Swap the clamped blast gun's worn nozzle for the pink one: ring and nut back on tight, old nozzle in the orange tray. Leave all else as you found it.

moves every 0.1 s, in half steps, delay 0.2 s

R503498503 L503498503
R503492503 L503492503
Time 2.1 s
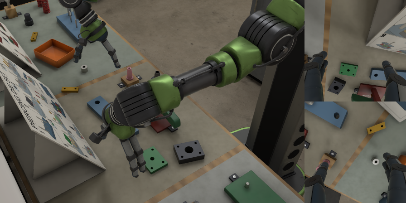C544 R449688492498600494404500527126t500425646i512574647m488574647e513616531 L476684390496600500433497575126t500575645i512426647m488426647e565618421

R503478503e494474498 L503478503e494476498
R504460501e494456498 L503460500e494458498
R504446501e494442498 L503446500e493442496
R504446501e493436496 L504446501e493438496
R504458501e493446496 L503458503e493448496
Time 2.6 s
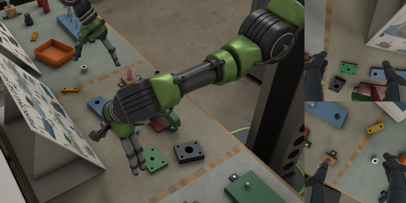C544 R449685492498600495404500527126t500425646i512574647m488574647e513614531 L476682390496600500433497575126t500575645i512426647m488426647e565616421

hold
R502490501
hold
hold
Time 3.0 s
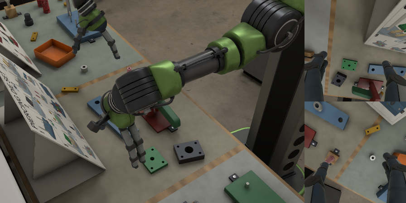C544 R449678492498600495404500527126t500425646i512574647m488574647e513607531 L477675390496600500433497575126t500575645i512426647m488426647e565608421

hold
L504496501
R504496501t500502500i500498500m500498500
R513490488494508510500t500511500i500489500m500489500 L512484495497498503500
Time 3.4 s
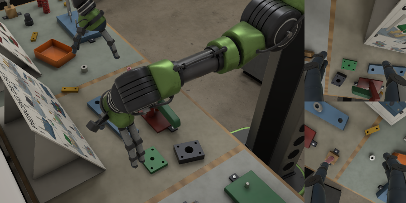C544 R449678492498600495404500527126t500425646i512574647m488574647e513606531 L476675390496600500433497575126t500575645i512426647m488426647e565608421

R528480471486518522500t500512500i500488500m500488500 L522466490493496508500
R542472454481526531500t500511499i500489499m500489499 L533450483491494511500
R559458437474532536500t500510499i500490499m500490499 L546432477488492514500
R571448421472534536500t500511500i500489500m500489500 L559422469484488518500
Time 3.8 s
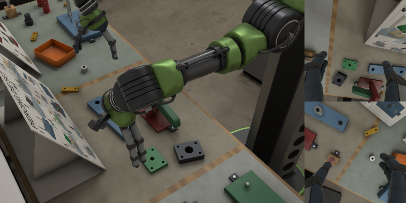C544 R450677490493599492405496531112t500434646i512564647m488564647e518611533 L477673389495600499433497574126t500575645i512426647m488426647e567610422

R577442410473530532500t500512500i500488500m500488500 L572422459480486523500
R576442405478524523500t500504500i500497500m500497500 L583430450478482529500
R567448413484518513500t500515500i500489500m500489500 L599440437473480535500
R559454419489512506500t500501500i500499500m500499500 L612450431470476541500
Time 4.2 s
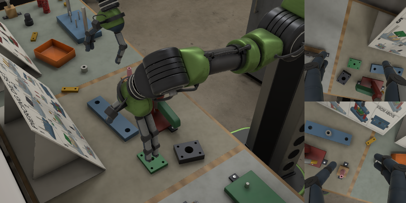C544 R458671481474595483413485546090t500446645i512553647m488553647e537625536 L484663385487599492429497571126t500575645i512426647m488426647e578619425

R563454414493508502500t500514499i500489500m500489500 L622456426469476545500
R573450402497506497500t500499500i500499500m500499500 L621460427471476546500
R582450389502506494500t500498500 L609466435475480542500
R587456380508506494500i500503500m500503500 L587474448478484534500
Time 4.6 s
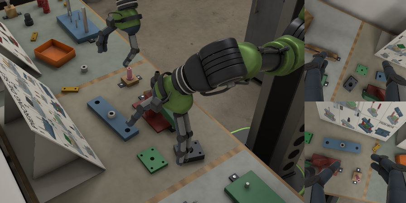C544 R469663466465591478419482556073t500455646i512545647m488545647e545628534 L500653374470592475423492563126t500575645i512426647m488426647e596629432

R588466376516502490500 L556484466486490522500
R589478371525500487500
R589492371534496482500
R587500374540494479500 L503498500
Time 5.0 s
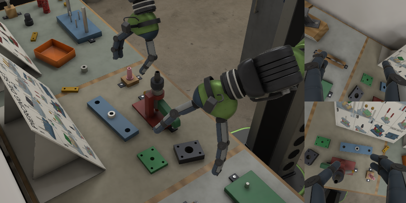C544 R484655445467593483421483559072t500455646i512544647m488544647e546625524 L517647363453578458419481556126t500575645i512426647m488426647e610634440

R577504392538494480500
R563504417530494484500
R543502450519496490500
R524500476
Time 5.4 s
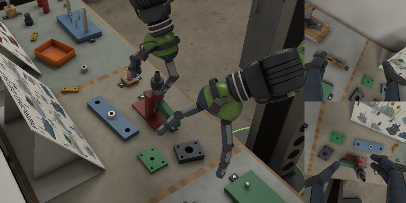C544 R497655425477597502418480553072t500455646i512544647m488544647e543612504 L518647362452577457419481556126t500575645i512426647m488426647e610634441

hold
hold
hold
hold
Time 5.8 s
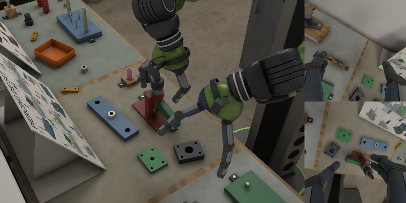C544 R503656418481598510416479550072t500455646i512544647m488544647e542605496 L518647362452576457419481556126t500575645i512426647m488426647e611634441

hold
hold
hold
hold
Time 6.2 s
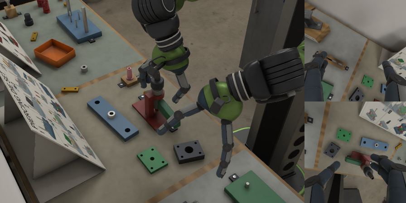C544 R503656418481598510416479549072t500455646i512544647m488544647e542605496 L518647362452577457419481556126t500575645i512426647m488426647e611634441

R502496507 L502496507
L502496507
R503496505
hold
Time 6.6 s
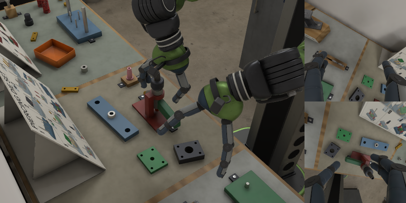C544 R503655418481598510416479549072t500455646i512544647m488544647e542605496 L518647362452577457419481556126t500575645i512426647m488426647e611634441

hold
R502498504
hold
B500498501
B499489505
B497476512
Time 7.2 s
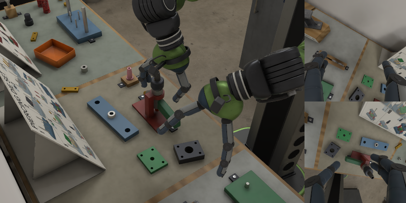C544 R503655418481598510416479549072t500455646i512544647m488544647e542605496 L518647363452577457419481556126t500575645i512426647m488426647e611634441

B496464519
R499496516499500499500 B496453523
B496445527
B495440530
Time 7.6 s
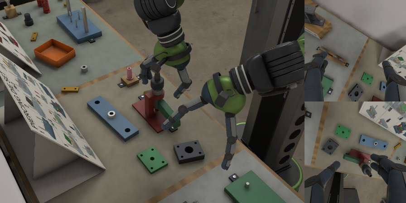C544 R504656422481598510414478546072t500455646i512544647m488544647e540606503 L521648367453577456417480553126t500575645i512426647m488426647e610634450

B495439530
B495440530
B496445528
B496452525
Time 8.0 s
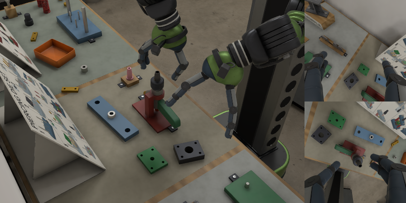C544 R502655441481598508410479538072t500455646i512544647m488544647e532605520 L525647387458576451413481545126t500575645i512426647m488426647e607634474

B496461520
R503498500 B497472514
B499485507
L505500496
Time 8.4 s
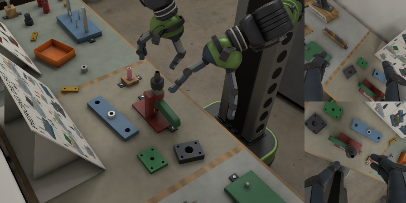C544 R501655451480598506407479531072t500455646i512544647m488544647e525605533 L527647400462576448410481538126t500575645i512426647m488426647e603634493

hold
hold
hold
hold
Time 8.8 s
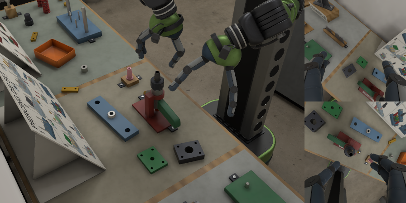C544 R501655452480598506407479531072t500455646i512544647m488544647e523605536 L527647401462577448409481537126t500575645i512426647m488426647e602634497

hold
hold
hold
hold
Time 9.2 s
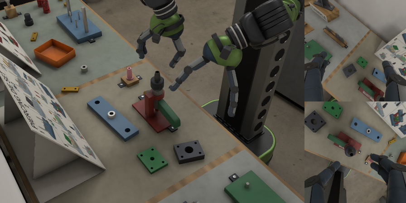C544 R501655452480598506407479531072t500455646i512544647m488544647e523606536 L527647401462576448409481538126t500575645i512426647m488426647e602634497

hold
hold
hold
hold
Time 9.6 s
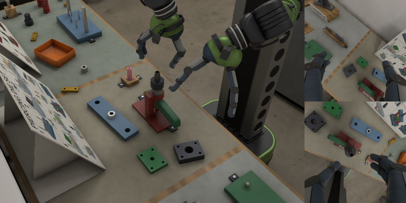C544 R501655452480598506407479531072t500455646i512544647m488544647e523605536 L528647400462577448409481537126t500575645i512426647m488426647e602634497

hold
hold
hold
hold
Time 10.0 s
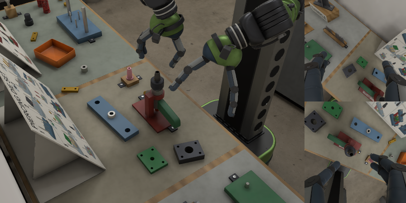C544 R501655452480598506407479531072t500455646i512544647m488544647e523605536 L527647401462576448409481537126t500575645i512426647m488426647e602634497

hold
hold
R502526496501500502500t500504500i500496500m500496500
R504556489t500507500i500494500m500494500
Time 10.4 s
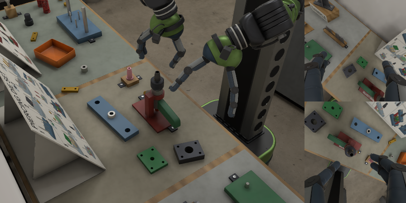C544 R501655452480598506407479531072t500455646i512544647m488544647e523605536 L528647400462577448409481537126t500575645i512426647m488426647e602634497

R503580488502500503500t500508500i500494500m500494500
R502588493t500502500i500497500m500497500
R502580499t500505500i500495500m500495500
R500562503i500495500m500495500
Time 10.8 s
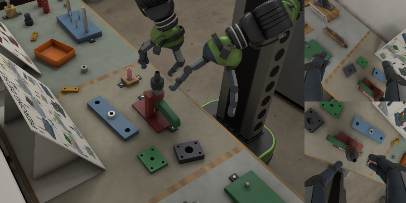C544 R502662450479598507407478530062t500461646i512539647m488539647e523603534 L527647401462577448409481537126t500575645i512426647m488426647e602634497

R501540504t500502500i500499500m500499500
R501522504t500510498i500492499m500492499
R501510504t500501500i500498500m500498500
Rt500506499i500494499m500494499
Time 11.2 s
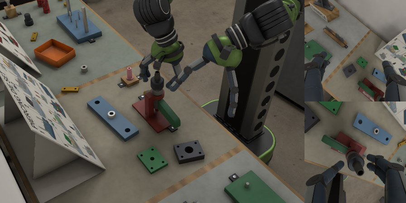C544 R502674449479597508407477530053t500465646i512535647m488535647e523601532 L528647400462577448409481537126t500575645i512426647m488426647e602634497

Rt500497500i500501500m500501500
Rt500497500
Rt500496501
hold
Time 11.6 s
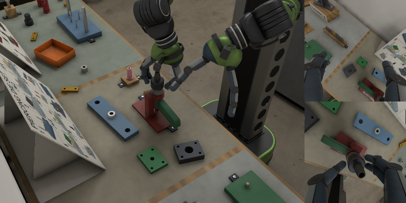C544 R502675449479597508407477530044t500470645i512531646m488531646e523601532 L528647400462577448409481537126t500575645i512426647m488426647e602634497

Rt500502500i500498500m500498500
Rt500512498i500492499m500492499
R501496504t500503499i500498500m500498500
Rt500512497i500491498m500491498
Rt500501501i500498501m500498501
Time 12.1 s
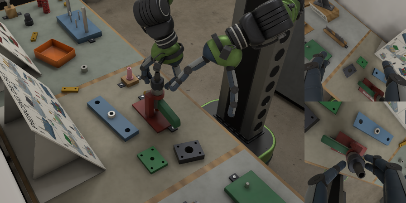C544 R502675449479597508407477530043t500470645i512530646m488530646e523601532 L527647400462577448409481537126t500575645i512426647m488426647e602634497

Rt500499502i500497501m500501501
Rt500507499i500494499m500494499
Rt500520492i500485495m500484495
Rt500529486i500479492m500477492
R501498504t500527488m500479493
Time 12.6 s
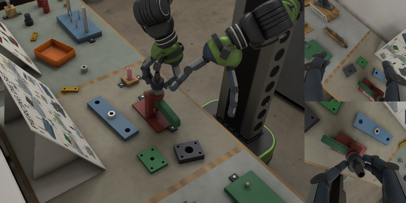C544 R502675449479597507407477530034t500475645i512525646m488526646e523601532 L528647400462577448409481537126t500575645i512426647m488426647e602634497

R501496504498490501500t500527488i500477492m500477492
R500496507498470501500
R500496507500450500500
R500496507500432500500
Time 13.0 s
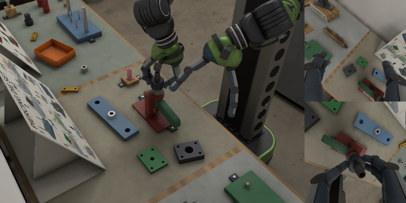C544 R502675449478597507407477528031t500477644i512525646m488525646e523601532 L528647400462577448409481537126t500575645i512426647m488426647e602634497

R499496508500416500500
R499496508500402500500
R497496510500386500500
R497496510500370500500
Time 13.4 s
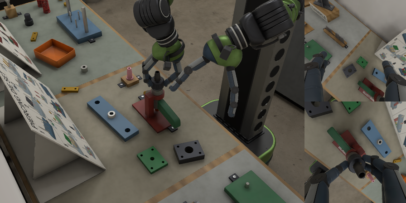C544 R502675450477597498403477491031t500477644i512524646m488525646e523600531 L528647400462577448409481537126t500575645i512426647m488426647e602634497

R494496509500360500500
R493496508500354500500
R492496506501352502500
R494496505501350502500
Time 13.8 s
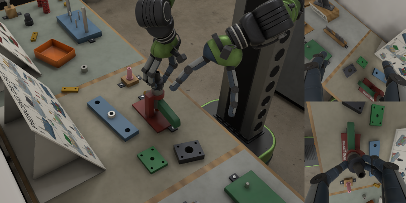C544 R502675450485597483433477429031t500476644i512524646m488525646e522596528 L528647401462576448409481537126t500575645i512426647m488426647e602634497

R492496503501350502500
R493496500501350502500
R493496500501350502500
R493496498500350503500
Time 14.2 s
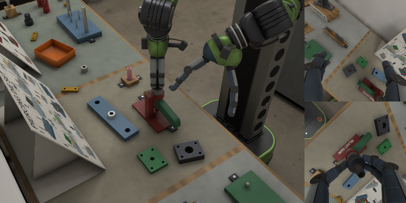C544 R501675451503597477508477403031t500476644i512524646m488524646e523594527 L527647401462576448409481538126t500575645i512426647m488426647e602634497

R495496496500350503500 L501498502
R495496496498350501500
R496496495498350501500m500479493
R498496494497350502500
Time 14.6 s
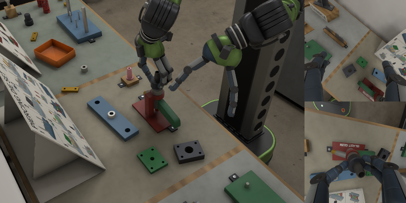C544 R500675451519597487577477441031t500476644i512524646m488524646e525597529 L527647401462577448409481538126t500575645i512426647m488426647e602634497

R501496494497350502500
R504496495496350501500
R504496495497350500500
R506496495497350500500
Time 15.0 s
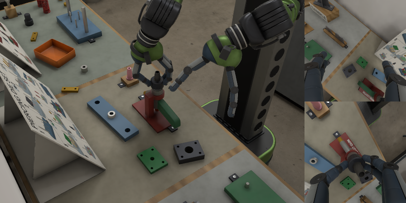C544 R500675450523597503597477508031t500476644i512524646m488525646e526603533 L527647400462577448409481537126t500575645i512426647m488426647e602634497

R505496496496376501500t500514495i500488496m500489497
R504496499496420501500t500501500i500499500m500499500
R503496500497460500500t500498500i500501500m500501500
Rt500498500i500502500m500502500
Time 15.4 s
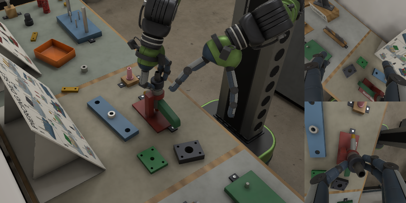C544 R500675449513597520556477580032t500476644i512524646m488525646e526606536 L527647400462577448409481537126t500575645i512426647m488426647e602634497

R501498502t500497500i500503500m500504500
Ri500503500
Rt500498500
Ri500502500
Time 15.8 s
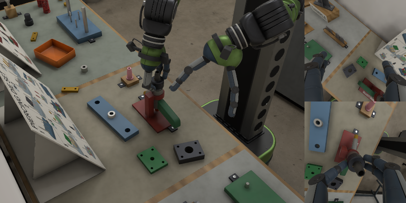C544 R501675449511597520547477585038t500473644i512527646m488527646e526606536 L528647400462577448409481537126t500575645i512426647m488426647e602634497

R501498504498504501500t500498501i500502500m500501500
R501498504498526501500t500497501i500502500m500502500
R499498506500550500500
R498498504500568500500
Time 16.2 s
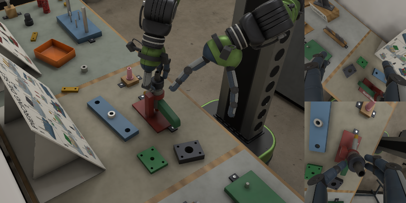C544 R500675449511597520548477585043t500470645i512530646m488530646e526607536 L528647400462577448409481537126t500575645i512426647m488426647e602634497

R496498505500580500500
R498500507500602500500
R497500510500628500500
R499498508501646502500
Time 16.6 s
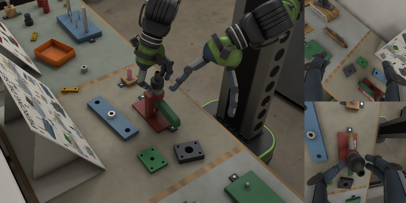C544 R500675449518597514576477561046t500468645i512531646m488531646e527606536 L528647400462577448409481537126t500575645i512426647m488426647e602634497

R499496508500654503500
R500496507500658503500
R500498507501658502500
R500496507501658502500
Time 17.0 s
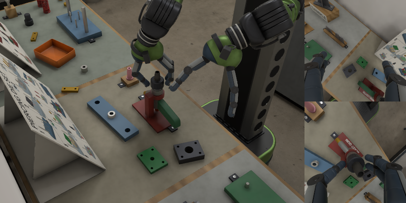C544 R501675450524597497596476487046t500468645i512531646m488531646e526603533 L528647400462577448409481537126t500575645i512426647m488426647e602634497

R502498509503658500500
R503498510503658500500
R504496509503658500500
R504496509503658500500
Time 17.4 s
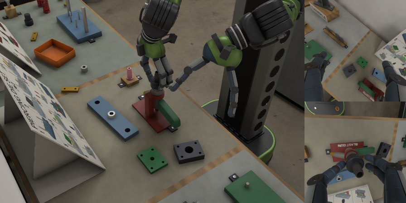C544 R501675450512597480550476417046t500468645i512531646m488531646e525597529 L528647400462577448409481537126t500575645i512426647m488426647e602634497

R506496508503660500500
R505496506502660499500
R506496505502658499500
R505496504500658497500
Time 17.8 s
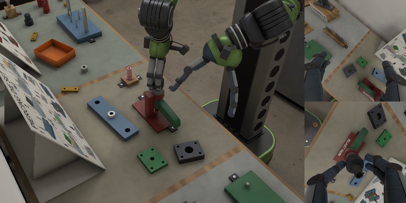C544 R501675450492597478466477409046t500468645i512531646m488531646e523593526 L528647400462577448409481537126t500575645i512426647m488426647e602634497

R504498502500658497500
R504498502499660498500
R503498500499660498500
R503498500499660498500
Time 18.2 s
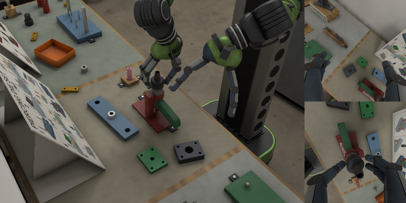C544 R501675450479597490412477459046t500468645i512531646m488531646e522596529 L528647400462577448409481537126t500575645i512426647m488426647e602634497

R500498500499658498500
R499498498499658498500
R500498500497658500500t500503500i500496500m500496500
R499496498497658500500t500509500i500495500m500490500
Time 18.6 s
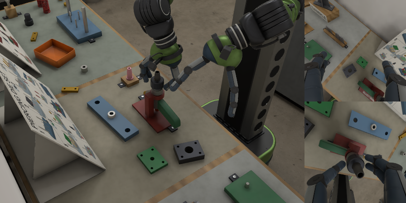C544 R501675449480597513419476553046t500468645i512531646m488531646e523602533 L528647400462577448409481537126t500575645i512426647m488426647e602634497

R498498501497650500500t500504500m500494500
R499498498497608500500t500499500i500495500m500496500
Ri500496500m500501500
R501498502498524501500t500500501i500499500m500499500
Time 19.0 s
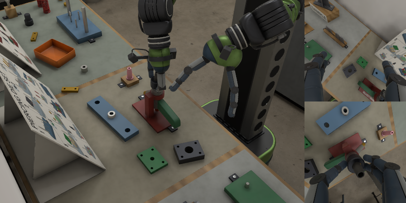C544 R501675449495597523479476595037t500472645i512527646m488526646e525606536 L528647400462577448409481537126t500575645i512426647m488426647e602634497

R502498503498500501500t500512497i500493498m500490498
R505498504500452500500t500524492i500484495m500481494
R508498504500404500500t500529487i500477492m500475491
R508496504500366500500t500524490i500481493m500479492
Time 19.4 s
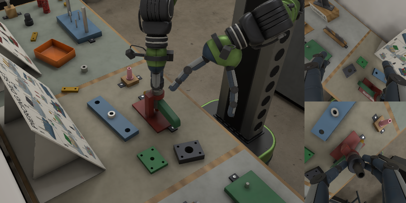C544 R500675449501597523502477597033t500474645i512524646m488526647e525606536 L527647400462577448409481538126t500575645i512426647m488426647e602634497

R508496507499350498500t500520493i500485495m500482494
R509496508499342498500t500521492i500483494m500480493
R507496510499342498500t500524490i500481493m500478492
R506496511500340497500
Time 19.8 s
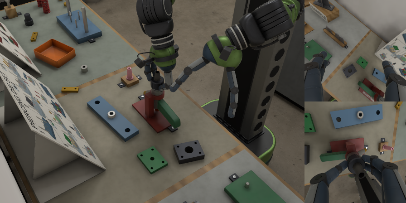C544 R501675449485597518438477575031t500475644i512523646m488525646e524605535 L528647400462577448409481537126t500575645i512426647m488426647e602634497

R501496512500340497500
R501496512502342499500
R498496511502342499500
R496496511502342499500
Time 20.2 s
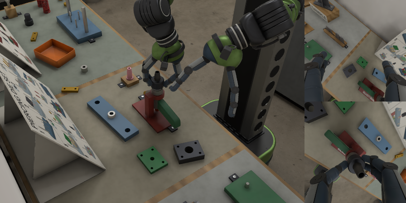C544 R502675450477597499403477497031t500475644i512523646m488525646e523601532 L528647400462577448409481537126t500575645i512426647m488426647e602634497

R496496511503342500500
R493496510503342500500
R492496509501340502500
R489496506501340502500t500526490i500481493m500478492
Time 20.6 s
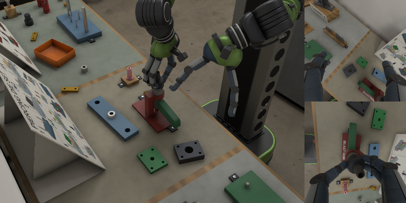C544 R502675450485597483433477430031t500475644i512522646m488524646e522595528 L528647400462576448409481537126t500575645i512426647m488426647e602634497

R491496504500340503500
R491496502500342503500
R490496500500342503500
R490496497498340504500
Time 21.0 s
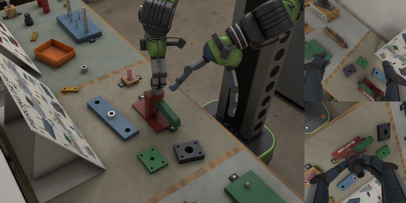C544 R501675451505597477513477404031t500475644i512522646m488524646e524594527 L528647400462576448409481537126t500575645i512426647m488426647e602634497

R492496496498340504500
R494496495498340504500
R495496494497340502500
R498496494497340502500
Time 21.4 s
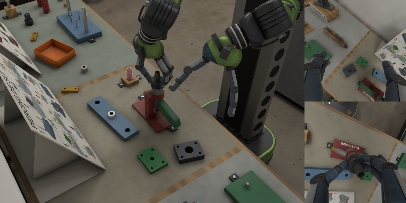C544 R501675451521597489583476449031t500475644i512522646m488524646e525599530 L527647400462577448409481538126t500575645i512426647m488426647e602634497

R500496493496340501500
R502496493496340501500
R505496494496348501500t500519493i500485495m500483495
R504496495496390501500t500507499i500495499m500494499
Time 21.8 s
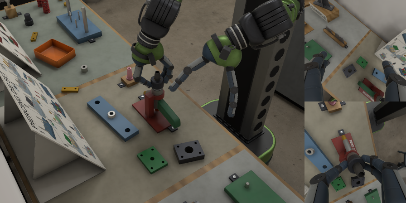C544 R500675450522597510591476533031t500475644i512522646m488524646e526604534 L527647400462577448409481537126t500575645i512426647m488426647e602634497

R503496498494438499500t500499500i500501500m500501500
Rt500498500i500502500m500502500
Rt500497500i500502500m500503500
Rt500497500i500503500m500503500
